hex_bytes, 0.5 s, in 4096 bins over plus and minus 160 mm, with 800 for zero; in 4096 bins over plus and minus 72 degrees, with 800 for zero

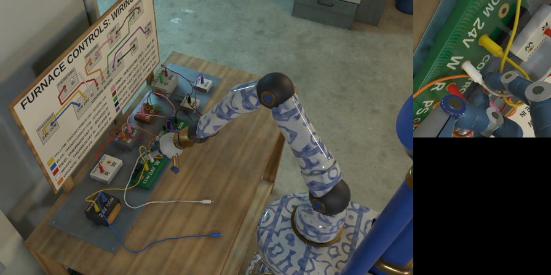R -182 1160 875, -65 73 20, -70 -68 20, 24, tips 0 29 103, 14 7 146, -14 7 147. Base. Camera 2071, 1 77 63, 100 -1 0

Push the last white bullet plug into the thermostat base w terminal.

99273A3F29F57D178DD52800800800800800800800800800800800800
